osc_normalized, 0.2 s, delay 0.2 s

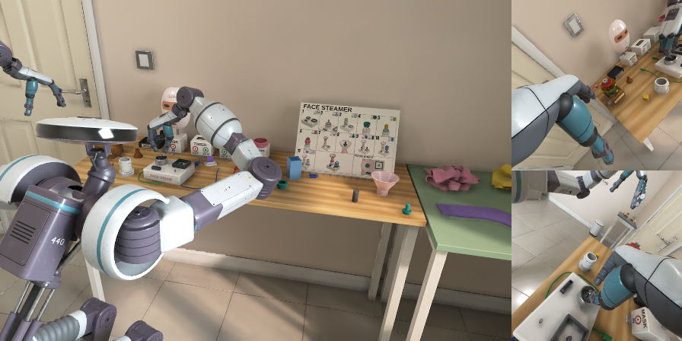R 651 168 112, -4 6 -100, -35 94 7, 6, tips 22 41 153, 24 78 154, 9 56 79. L 447 556 275, 0 0 -100, -100 0 0, 119, tips 21 14 152, 30 -130 154, 6 -130 154. Base. Camera -417 -834 722, 79 41 -44, 47 -88 3

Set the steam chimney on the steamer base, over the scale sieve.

[-0.037, 0.045, 0.045, 0.000, 0.000, 0.000, 0.86, 0.000, 0.000, 0.000, 0.000, 0.000, 0.000, 0.000, -0.001, 0.044, 0.000, 0.000, 0.000, 0.000, 0.000, 0.000, -1.00, 0.000, 0.000, 0.000, 0.000, 0.000, 0.000, 0.000, 0.000, 0.000, 0.000, 0.000, 0.000]
